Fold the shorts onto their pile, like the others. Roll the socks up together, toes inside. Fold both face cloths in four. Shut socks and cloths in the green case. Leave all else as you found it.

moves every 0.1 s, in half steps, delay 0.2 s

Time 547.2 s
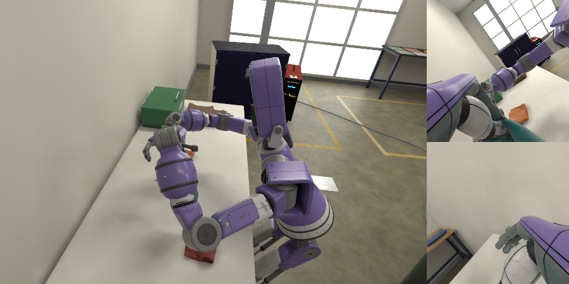C532 R456681499529547417406500467070t515504624i521589626m504590625r488589622e532672577 L483643463502594535496535406000t516459625i522450626m505451626r487454622e507656378

hold
hold
hold
hold
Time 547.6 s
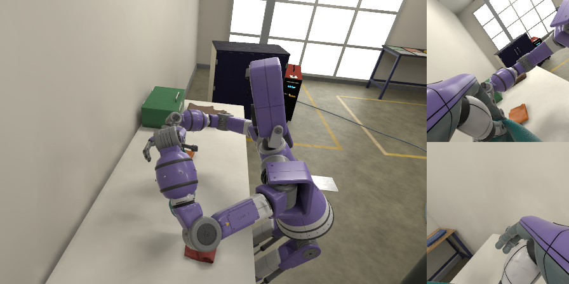C532 R456681499529547417405500467070t515504624i521589626m504590625r488589622e532672577 L483643463502594535495535406000t516459625i522450626m505451626r487454622e507656378

hold
hold
hold
hold
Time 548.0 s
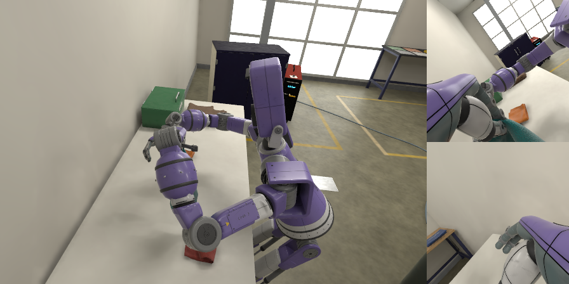C532 R456681499529547417405500467070t515504624i521589626m504590625r488589622e532672577 L483643463502594535495535406000t516459625i522450626m505451626r487454622e507656378

hold
hold
hold
hold
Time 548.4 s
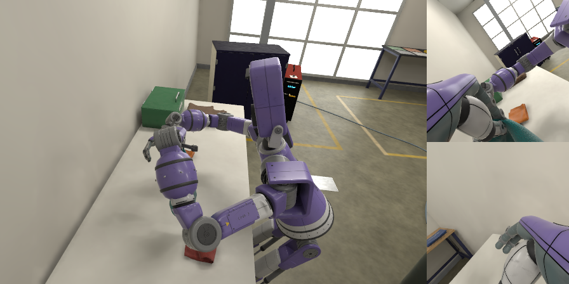C532 R456681499529547417405500467070t515504624i521589626m504590625r488589622e532672577 L483643463502594535495535406000t516459625i522450626m505451626r487454622e507656378

hold
hold
hold
hold
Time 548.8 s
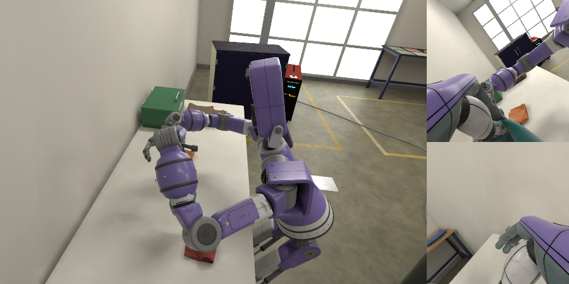C532 R456681499529547417405500467070t515504624i521589626m504590625r488589622e532672577 L483643463502594535495535406000t516459625i522450626m505451626r487454622e507656378

hold
R495498495500494500500t500503500i500499500m500498500r500499500
R492496490500488500500t500509500i500493500m500493500r500493500
R488494484500482500500t500513500i500488500m500488500r500488500
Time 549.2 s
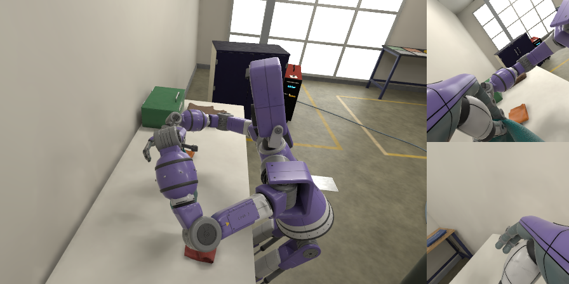C532 R456681499529547417405500467070t515504624i521589626m504590625r488589622e532672577 L483643463502594535495535406000t516459625i522450626m505451626r487454622e507656378

R490492480500478500500t500512500i500488500m500488500r500488500
R489490478500476500500t500504500i500498500m500499500r500495500
R491492477500476500500t501515498i499493499m500496499r500497500
R493494477500476500500t500501500i500498500m500497500r500498500
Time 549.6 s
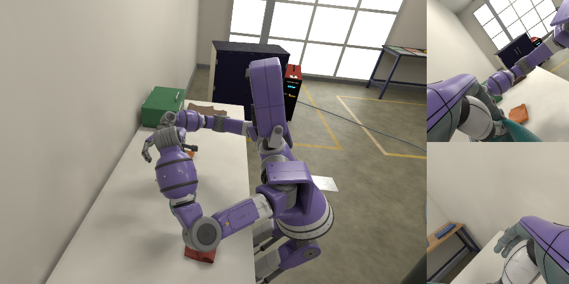C532 R454679496539547421410500456047t515516624i521578626m504578625r488578622e525672571 L483643463502594534495535406000t516459625i522450626m505451626r487454622e507656378

R497494476500476500500t500507499i500493499m500495499
R499494476500476500500t499495500i500501500m500499500
R499496478500476500500t500496500
R499496476500474500500
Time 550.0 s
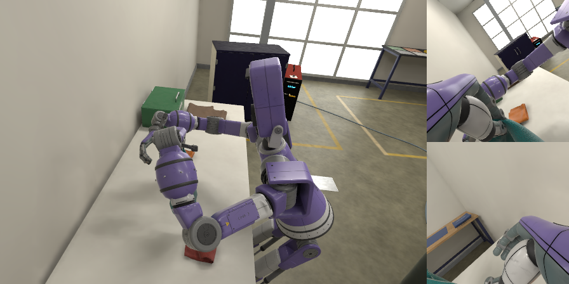C532 R453678492552547428419500441036t515523624i521573625m504575625r488575622e517671562 L483643463502594534495534406000t516459625i522450626m505451626r487454622e507656378

R501496475500474500500t500498501
R505496474500476500500
R509496476500476500500
R513498475500476500500
